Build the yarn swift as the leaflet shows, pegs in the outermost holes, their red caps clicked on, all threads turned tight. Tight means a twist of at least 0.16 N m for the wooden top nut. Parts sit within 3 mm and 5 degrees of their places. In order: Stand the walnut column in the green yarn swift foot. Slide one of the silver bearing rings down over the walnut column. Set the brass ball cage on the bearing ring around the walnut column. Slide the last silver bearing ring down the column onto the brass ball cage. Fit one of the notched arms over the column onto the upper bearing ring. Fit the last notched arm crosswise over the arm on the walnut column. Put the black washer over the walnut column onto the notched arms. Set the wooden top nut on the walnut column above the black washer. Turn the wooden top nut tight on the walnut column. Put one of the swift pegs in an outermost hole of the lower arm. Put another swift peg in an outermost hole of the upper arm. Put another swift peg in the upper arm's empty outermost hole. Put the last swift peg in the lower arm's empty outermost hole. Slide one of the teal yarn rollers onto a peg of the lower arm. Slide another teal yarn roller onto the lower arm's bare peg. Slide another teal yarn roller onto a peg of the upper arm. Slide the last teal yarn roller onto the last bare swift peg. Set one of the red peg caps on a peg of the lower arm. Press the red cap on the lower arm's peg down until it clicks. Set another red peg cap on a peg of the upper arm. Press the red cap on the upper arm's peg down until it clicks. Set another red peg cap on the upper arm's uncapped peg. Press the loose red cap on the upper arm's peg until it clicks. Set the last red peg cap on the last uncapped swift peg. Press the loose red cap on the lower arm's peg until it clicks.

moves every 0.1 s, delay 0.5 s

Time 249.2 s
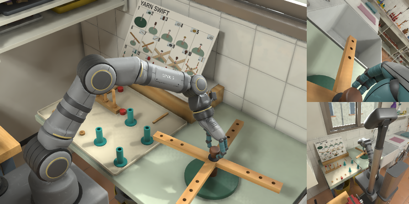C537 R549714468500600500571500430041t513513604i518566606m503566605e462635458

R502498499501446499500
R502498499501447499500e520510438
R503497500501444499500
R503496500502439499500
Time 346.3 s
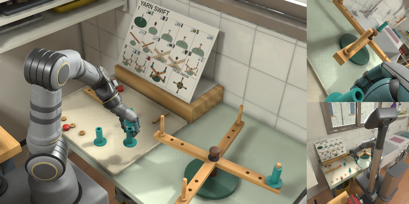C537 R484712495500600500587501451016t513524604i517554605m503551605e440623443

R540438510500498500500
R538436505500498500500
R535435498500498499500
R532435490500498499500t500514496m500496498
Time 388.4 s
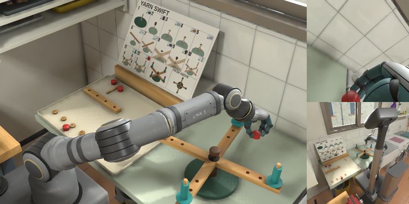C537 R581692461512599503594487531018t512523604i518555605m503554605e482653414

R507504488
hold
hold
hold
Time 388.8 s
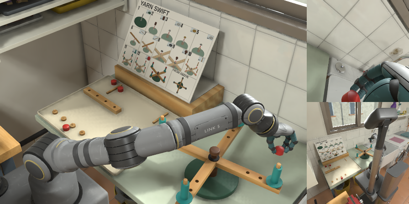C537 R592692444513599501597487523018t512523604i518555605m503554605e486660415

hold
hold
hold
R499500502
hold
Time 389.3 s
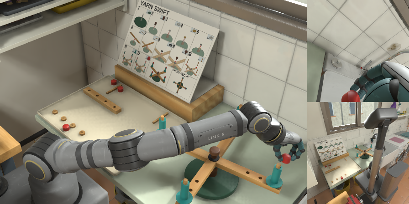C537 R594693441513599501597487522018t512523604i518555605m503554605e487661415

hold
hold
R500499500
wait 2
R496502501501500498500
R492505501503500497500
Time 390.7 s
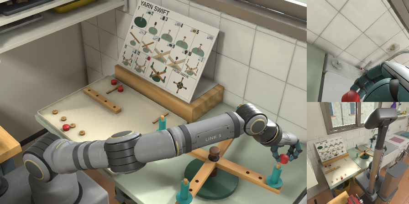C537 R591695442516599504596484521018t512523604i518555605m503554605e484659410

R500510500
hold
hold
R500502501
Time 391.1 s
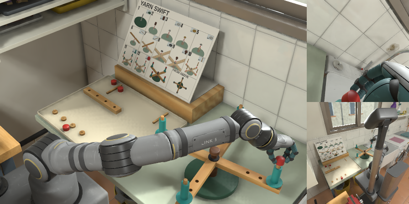C537 R590697442517598505596482521018t512523604i518555605m503554605e483659408

hold
hold
hold
Rt501511497i499493498m501496499
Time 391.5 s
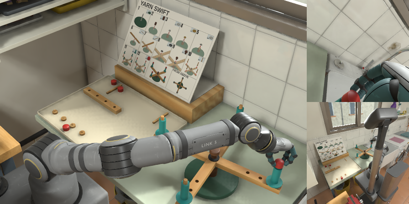C537 R590700442517598505596482521018t512523604i518555605m503554605e483659408

Rt500504499i500497499m500499499
Rt500499500i500501500m500501500
Rt500499500i500501500m500501500
Rt500498500i500502500m500502500
Rt500498500i500502500m500503500
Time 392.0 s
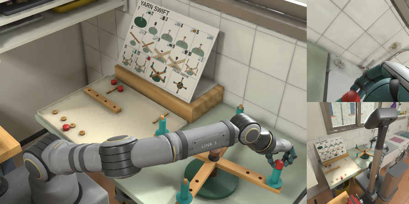C537 R590700442517598505596482521018t512523604i518555605m503554605e483659408

Rt500495500i500506500m500506500
Ri500505500m500506500
Rt501496500
hold
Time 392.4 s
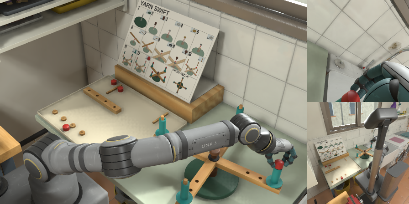C537 R590700442517598505596482521022t512521604i518557605m503556605e483659408

R500498501
R500494501499500502500
R500490501498500503500t500503500i499498500m500497500
R500486501498500503500t500509500i499492500m500492500
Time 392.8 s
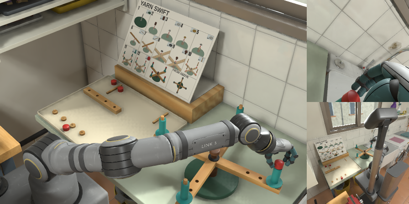C537 R590700442517598505596482521032t512517604i518562605m503562605e483659408

R499485501t500512500i500489500m500488500
Rt500508500m500492500
R499495501t501509498i500495499m500497499
R500500500t500499500i500499500m500498500
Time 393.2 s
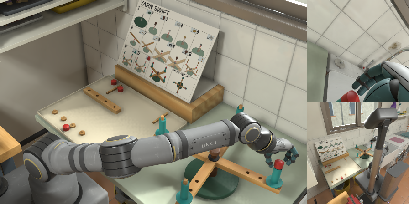C537 R590699442515599505596484521033t513516604i518562605m503562605e483659409

R500503500500500501500t500501500i500499500m500499500
R502506499501500502500t501513496i499490497m500494498
R504509498502500504500t500499500i500499500m500498500
R506511497503500505500t500504499i500497499m500498499
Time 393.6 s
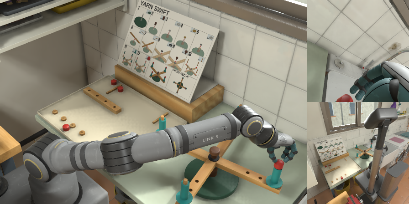C537 R590695442514599504597486521012t513527604i518552605m503552605e483658410

R506515496504500506500t501513494i500492496m500495498
R505518497504500506500t504528485i499482491m501490495
R503521498504500506500t504526485i499483492m501490496
R501522500503500505500t503516492i499488495m500496499
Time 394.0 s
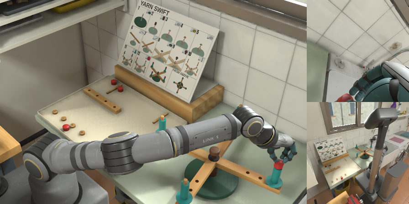C537 R590697442512599504597487521001t514534602i517546603m503549604e484659411

R499524501502500504500t500488505i500505503m499506503
R498525502501500504500
R498525503i500506503
R498524503t501494502i500506502m500505502
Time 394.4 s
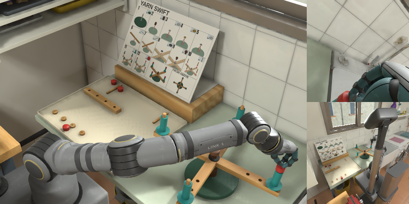C537 R592701441506599509597492521000t512541599i518544603m504543602e487664413

R499521503i500506503m500505503
R500512503499499502500i500505502
R501501502498499501500i500504502m501503502
R501491502497499499500e499498500
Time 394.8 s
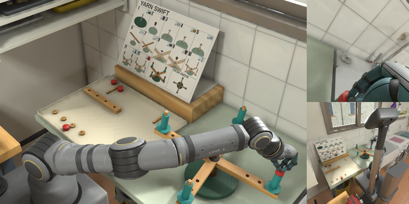C537 R591704441505599511598493520002t512532604i518546604m503546604e488666413

R500485502496500498500m501501501
R499485502496500496500i500501500
R497483503495500495500t500497500i500503500m500502501
R495482504496500494500t500492500i500509499m500509500
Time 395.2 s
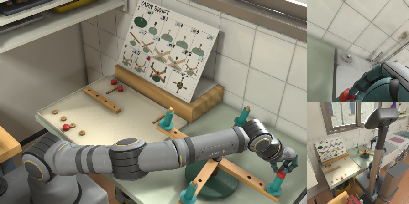C537 R591704441505599511598493520009t513529604i517551606m503551605e488666413

R493483505496500495500t500487500i500513499m500514499
R495488504497500496500t500487500
Rt500491500i500506500m500506499
hold
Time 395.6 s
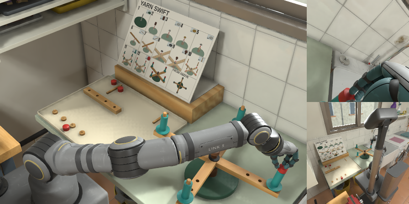C537 R591700441508599507597490521011t513529604i518553606m504552606e486663412

hold
hold
hold
R500504501
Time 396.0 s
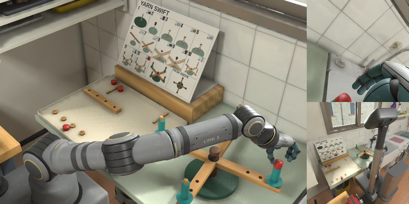C537 R590695442513599503597486521036t513516605i518565605m504565605e484659411

R500509502
R501513502
R501514502
hold
R500506501
hold
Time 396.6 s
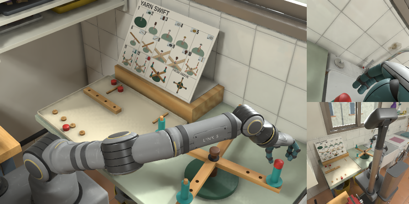C537 R590696442513599503597486521038t513514605i518565606m504565605e484659410

Rt500504500i500496500m500498500
Rt500506500i500494500m500495500
Ri500494500
Rt500505500i500494500m500495500
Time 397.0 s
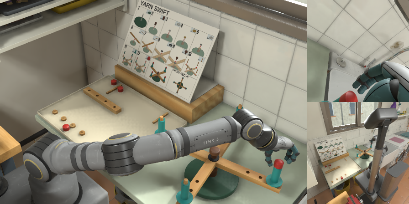C537 R590699443513599503597486521038t513514605i518565606m504565605e484660410

Rt500504500i500494500m500495500
Rt500504500i500493500m500495500
Rt500504500i500493500m500495500
Rt500499500i500499499m500495500
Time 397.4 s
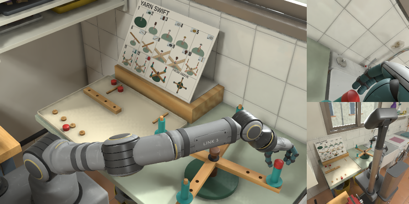C537 R590700443513599503597486521031t513518605i518561606m504562605e484660410

Rm500495500
Rt500505499i500494499m499500500
Rt501511497i500491498m500500499
Rt501513497i500491498
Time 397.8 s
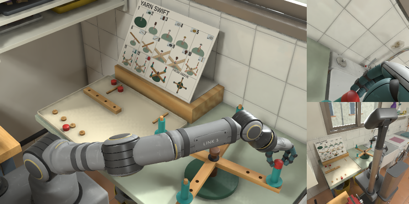C537 R590700443513599503597486521022t513521605i518556606m504556605e484660410

R500499501m500498499
R499498501
R498496502t501510498i499491498
R497494502499500498500
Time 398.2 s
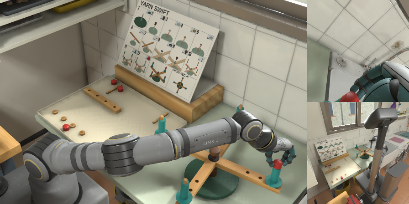C537 R590700443513599503597486521021t513520605i518554606m503554606e484660410

R497494502498500497500
R498495501498500497500
hold
hold
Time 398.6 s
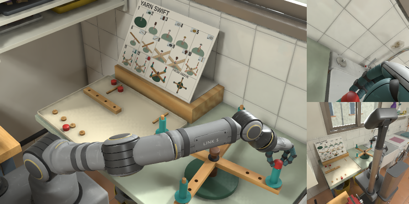C537 R590700443513599503597486521019t512522604i519553606m503554605e484659410

hold
R501501500501500501500
R502503500502500503500
R502505499
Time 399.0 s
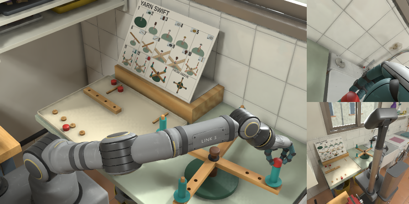C537 R589698443516599502596484522019t512521605i518553606m503554605e483657409

R502505499t502508499i499493498m500499500
R502504499t501503500i500498500
R501502500t500499500i500501500m500501500
Rt500499500i500501500m500502500
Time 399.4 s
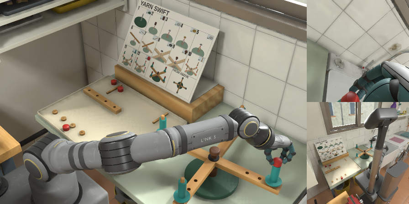C537 R589698443515599502596484522019t512521605i518553606m503554605e483658409

Rt500498500i500502500m500502500
Rt500498500i500502500m500503500
Rt500495499i500507499m500506500
Rt500494500i500509499m500507500
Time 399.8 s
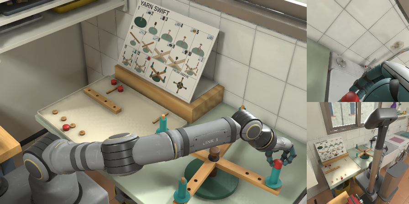C537 R590700443514599503597486521021t513520605i518554607m503554605e484659410

Rt500497500i499507499
hold
Ri499500500
hold
Rt500501500
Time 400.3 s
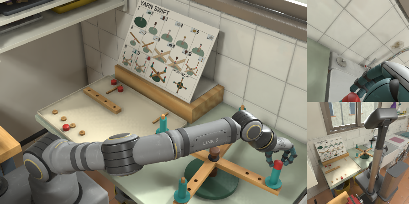C537 R590700443514599503597486521029t512517605i518559606m503559605e484659410

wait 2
R500496500
R500491500
R500484500
R498480503t500498500i500502500m500502500
R491480513500499500500
R482483526500498500500e491485499
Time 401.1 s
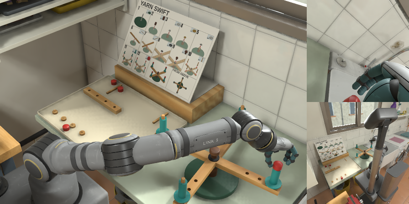C537 R590700443514599503597486521035t512515605i517563606m503563605e484659410

R470488540500493501500e486481495
R461491549500489501500e484481493
R454495555500484501500e483481492
R450497556499481502500e484484493
